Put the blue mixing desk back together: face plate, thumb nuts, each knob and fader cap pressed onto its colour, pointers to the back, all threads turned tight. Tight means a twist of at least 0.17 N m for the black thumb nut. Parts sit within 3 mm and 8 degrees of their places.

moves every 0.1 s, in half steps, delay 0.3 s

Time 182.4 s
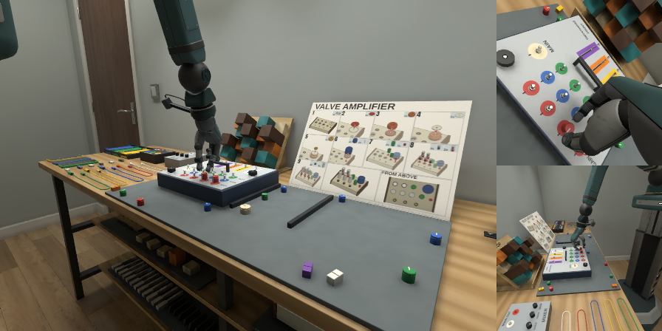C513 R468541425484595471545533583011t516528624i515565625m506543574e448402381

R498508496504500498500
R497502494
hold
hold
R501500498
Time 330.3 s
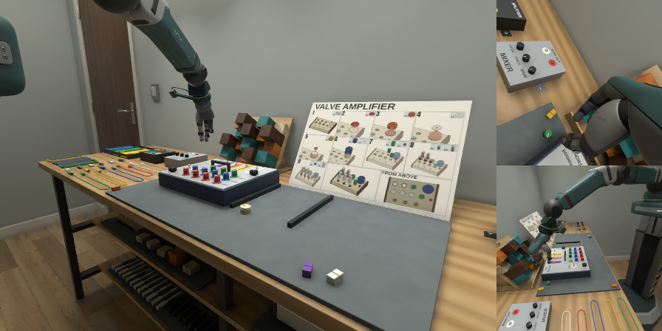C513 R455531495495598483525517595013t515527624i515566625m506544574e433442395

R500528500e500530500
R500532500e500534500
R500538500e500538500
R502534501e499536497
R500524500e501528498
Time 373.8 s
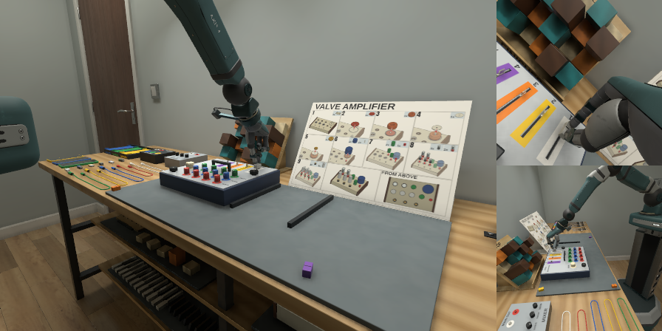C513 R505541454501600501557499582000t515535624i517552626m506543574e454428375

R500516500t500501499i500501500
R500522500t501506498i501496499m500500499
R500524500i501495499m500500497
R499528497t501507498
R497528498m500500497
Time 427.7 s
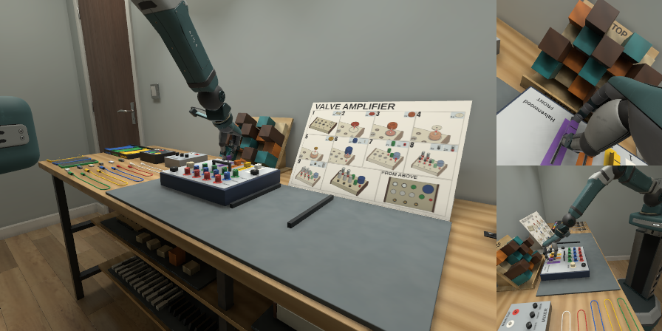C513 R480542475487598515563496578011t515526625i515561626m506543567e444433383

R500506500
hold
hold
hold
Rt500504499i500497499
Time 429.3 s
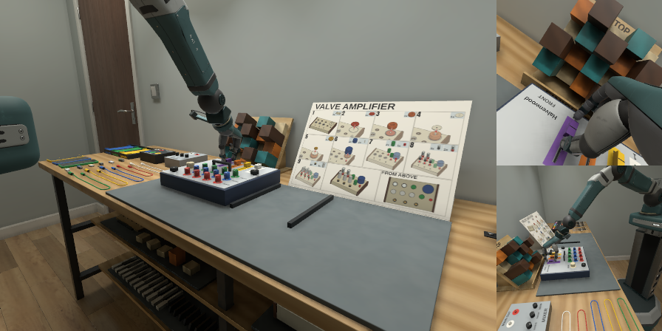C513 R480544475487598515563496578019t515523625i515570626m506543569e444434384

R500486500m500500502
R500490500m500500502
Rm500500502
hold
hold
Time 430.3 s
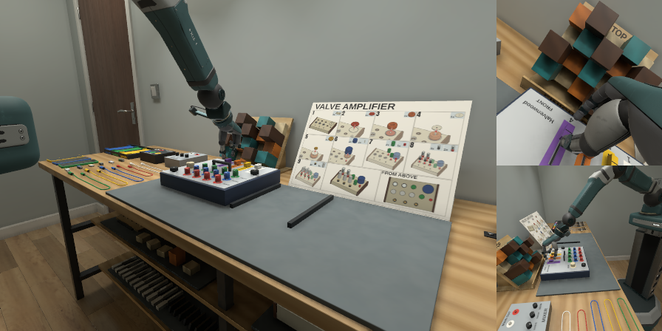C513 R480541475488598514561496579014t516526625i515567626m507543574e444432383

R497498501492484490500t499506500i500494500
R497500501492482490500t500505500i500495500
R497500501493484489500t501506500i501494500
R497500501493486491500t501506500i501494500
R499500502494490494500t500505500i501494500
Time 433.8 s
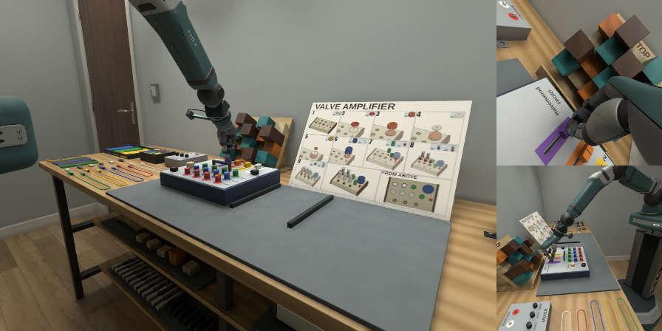C513 R479542475500600501541499591000t514542624i520550625m506544567e443434384

R539490469504508498500t502505499i498496499m500501500
R529508478503506499500t502501500i498500500m500500504
R517518487t503504499i499498499m500499506
R506514494t503509497i501491497
R501506498500500500500t503508497i501492497m500500501
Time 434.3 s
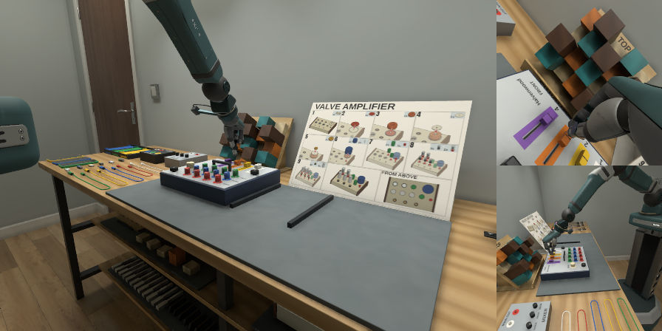C513 R487538468502600504546495589000t513542625i517552626m506544565e446429380

Rt503504499i501495499
Rt502503499i501498499m500501500
Rt502502499i500502500m500500502
Rt502502499m500500504
Rm500500504
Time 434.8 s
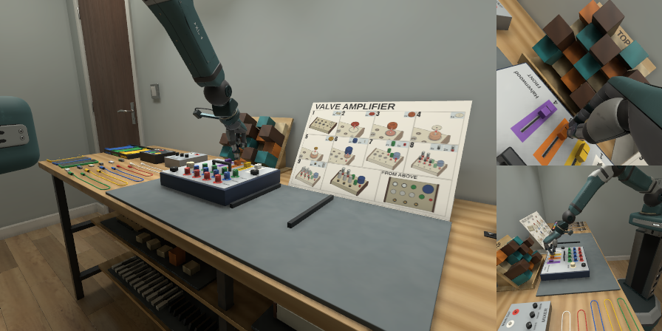C513 R488540468502600504546495588000t513540625i517550625m506544569e446430380

Rm500500503
Rm500500502
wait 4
Rt501502499
Ri500503501
hold
Rt501504499i500501500
Rt502508498i501494498m500500498
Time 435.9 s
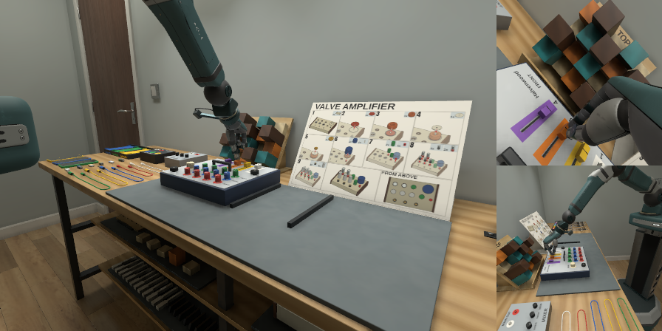C513 R488540468502600504546495588000t513539625i517550625m506544574e446430380

R502502501497500501500t502513496i502489496m500500497
R501504503494500503500t501504499i500500499m500500497
R501506503t501502499i499503500m500500497
R502506501t501501500i499503501m500499500
R500508500t501502499m500500502
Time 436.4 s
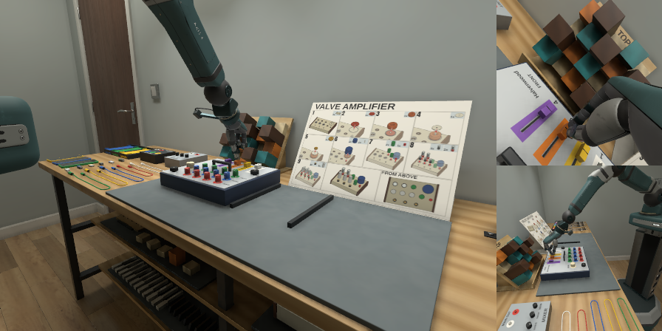C513 R488540468502600503546496588000t514540624i518549625m506544572e446430380

R500512500t501504499i500501500
R498520499t502508498i501495498m500501500
R499526497t502512496i502489496m500500497
R499530497t503514495i502486494
R499534497m500500497
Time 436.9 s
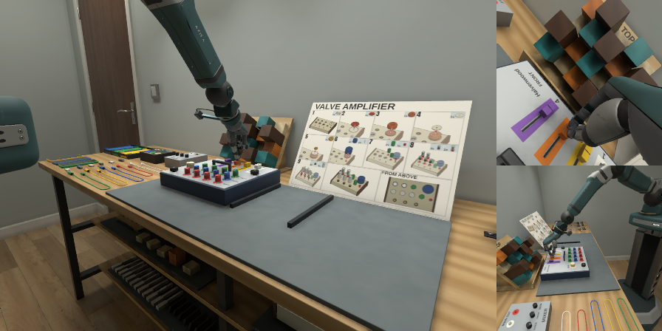C513 R488542468501600502546498589000t513541624i517552626m506544572e447432381

Rm500500497
R497532498t503513496m500500497
R498532496m500500497
R501532494t503514496i500486495m500500497
R504532498m500500497
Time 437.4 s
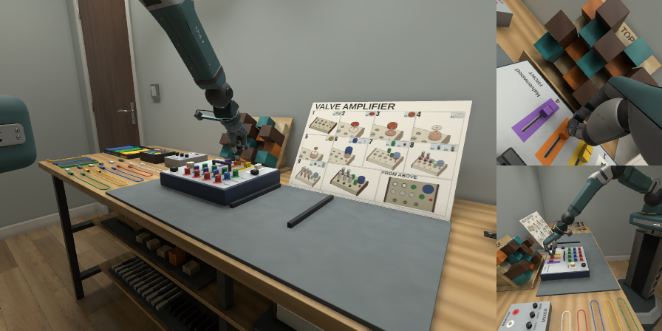C513 R488542468501600503547497588000t513543623i519551625m506544568e447433382

R505534499m500501498
R504534500t504510497i502489496
R501534503t503507498i501493498m500501501
R500534500t503505499i501496499m500500503
R500534496t503501500i500500501m500499506
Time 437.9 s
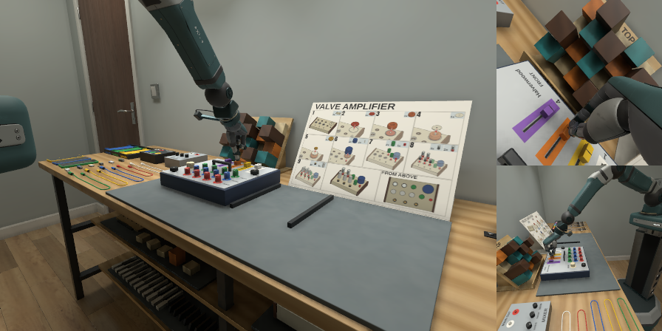C513 R488542468501600502547497588000t513543624i517551625m506544564e447433382

Rt504507498i501494498m500499506
Rt503510497i501489496m500499503
Rt503510497m500500499
Rt503506498i502493498m500500497
Rt502499500i500501500m500501500
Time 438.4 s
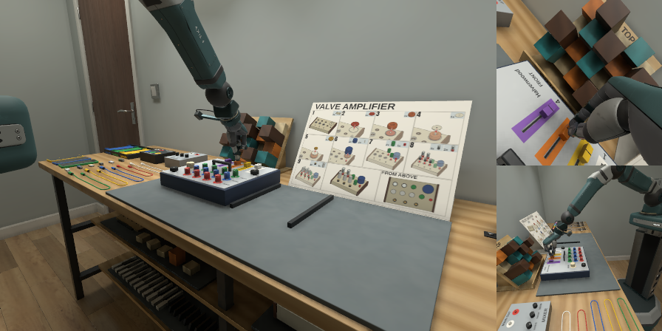C513 R488542468501600502547498588000t513543624i517552626m506544569e447433382

Rm500500503
Rt503507497i502492497m500500502
Rt502509496i502491496m500500499
Rt502503498i501497499
Rm500500499
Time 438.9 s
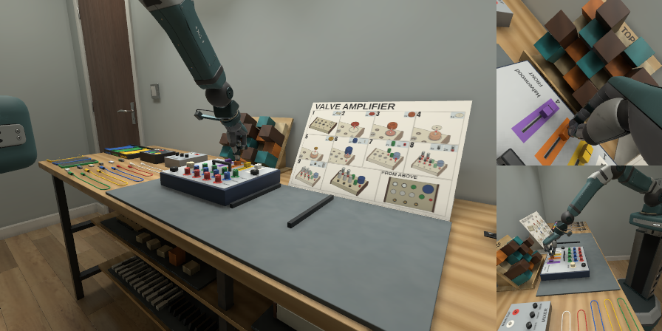C513 R488542468501600502547498588000t513542624i517551626m506544570e447433382

Rt502506498i501496498
Rt503511496i502490496m500500499
R500526496t503511497i501490496m500500498
R501506498t502500500i498501500m500500501
R500482496t502482502i496518502m500500505
R497458485t502473501i496532502m500500506
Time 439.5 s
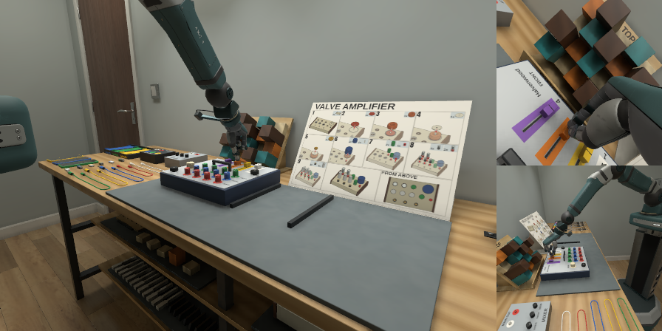C513 R488542468501600502547498588000t513542623i520549625m506544568e447433382

R490444466t502476501m500500505
R482450436503502499500i498517499
R476460414503504499500
R471466399503504499500t501499500i499500499
R469472394503504499500
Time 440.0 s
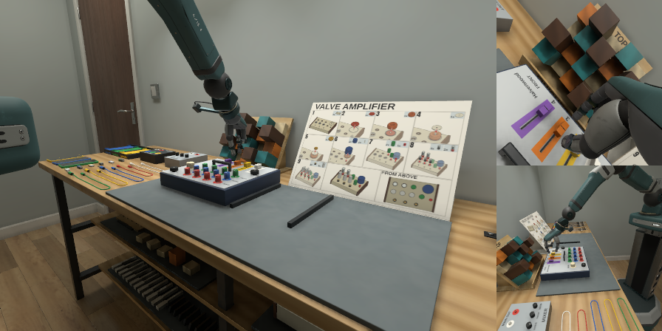C513 R486534463501600502547498588027t514518624i516577627m506544573e444421375

R469476391501506498500
R470476392500506500500
R470476392500506500500
R470476392501506498500
R471476395501506498500
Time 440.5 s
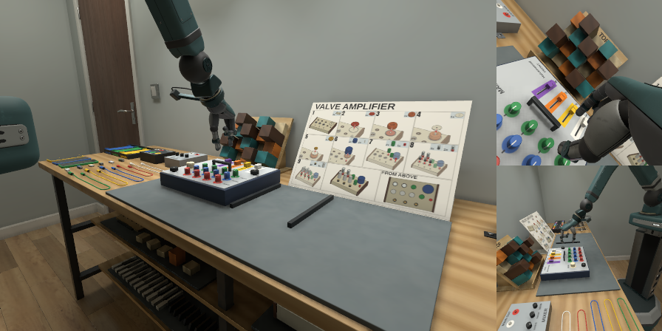C513 R479526439503600505550494586030t515516624i515578626m506544574e440405362

R474478406501506498500
R480484428500506500500
R488492453
R496496479500502500500
hold
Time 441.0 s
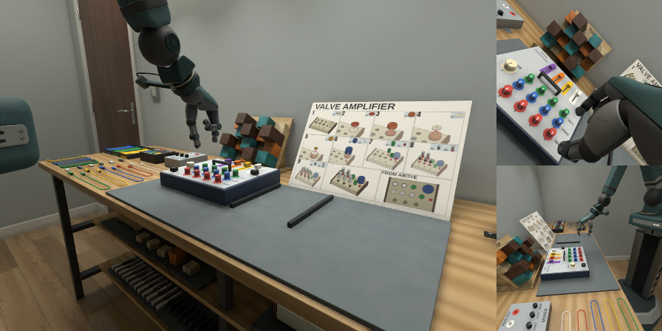C513 R471519409505600507555491583030t515516624i515578626m506544574e431391343

hold
hold
hold
hold
hold
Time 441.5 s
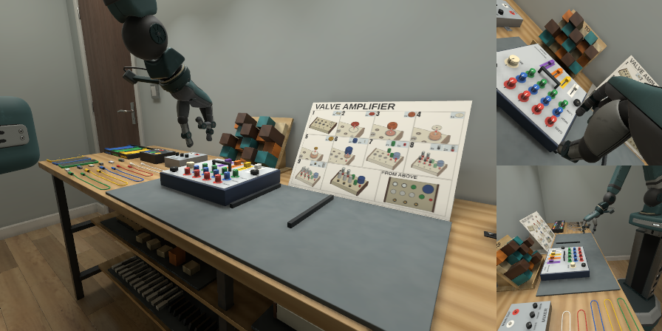C513 R470518405505600507557491582030t515516624i515578626m506544574e430390341

hold
hold
hold
hold
hold
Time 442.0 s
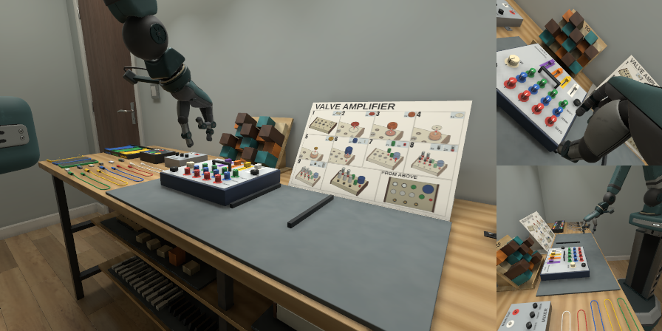C513 R470518405505600507557491582030t515516624i515578626m506544574e430391341

done
